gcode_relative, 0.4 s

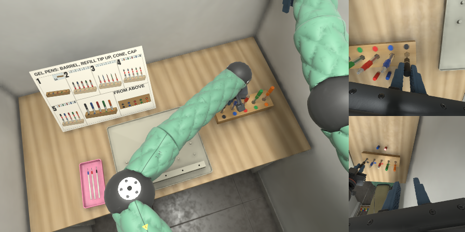R 992 -384 414, -30 -8 -95, 28 -96 0, 30. L 854 -136 135, 0 0 -100, 38 92 0, 14. Base. Camera 534 220 1068, 34 -14 -93, -38 -92 0

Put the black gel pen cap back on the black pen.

T1 G91 G1 X1.4 Y-0.5 Z-1.4
T2 G91 G1 X1.2 Y-0.6 Z13.6 A0.0 B0.0 C0.0 S0.0
